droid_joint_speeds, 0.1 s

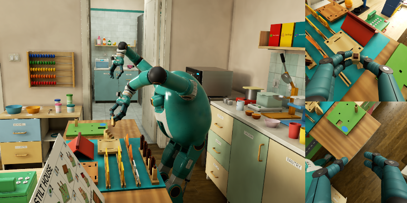R joints 137 111 -80 124 -59 90 -75, 362 -304 321, 31 21 -93, 53 -85 -2, 38, tips 0 -28 145, 12 27 147, -12 27 146. L joints 121 59 -95 127 -117 96 34, 502 184 152, 61 36 -71, 50 -87 -1, 12, tips 0 14 145, 12 -15 146, -12 -15 146. Torso joints 442. Base. Camera 897 1650 578, -39 -90 -21, -92 39 3

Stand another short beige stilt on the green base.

[0.00, 0.00, 0.00, 0.00, 0.00, 0.00, 0.01, 0.70, 0.000, 0.000, 0.000, 0.000, 0.000, 0.000, 0.000, 0.000, 0.000, -0.07, -0.45, 0.11, -0.30, -0.18, -0.28, -0.31, 1.00, 0.000, 0.000, 0.000, 0.000, 0.000, 0.000, 0.000, 0.000, 0.000, 0.000, 0.000, 0.000, 0.00]
